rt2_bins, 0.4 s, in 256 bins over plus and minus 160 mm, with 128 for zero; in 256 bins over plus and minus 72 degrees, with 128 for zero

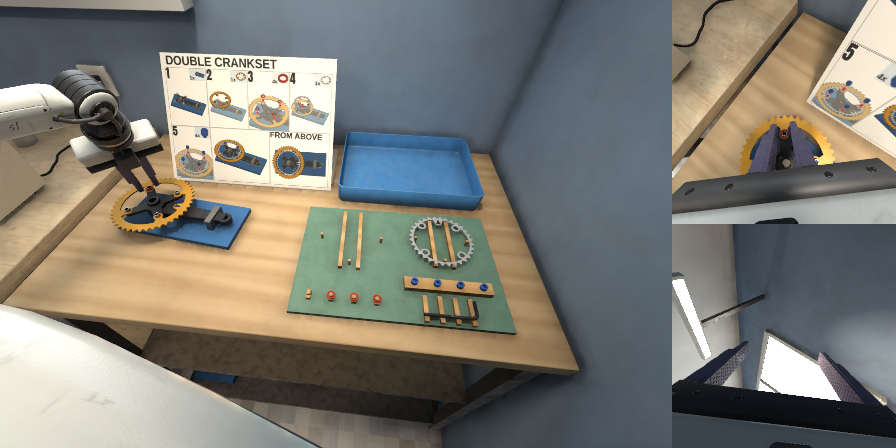R 385 -15 1883, 63 71 32, 44 2 -90, 128. L 456 636 926, 22 35 -91, 86 -52 0, 23. Base. Head 22 48. Camera 143 30 1359, 62 26 -74, 38 -92 0

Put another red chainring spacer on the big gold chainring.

0 128 128 128 128 128 128 0 126 110 159 128 128 126 210 128 128 128 128 128
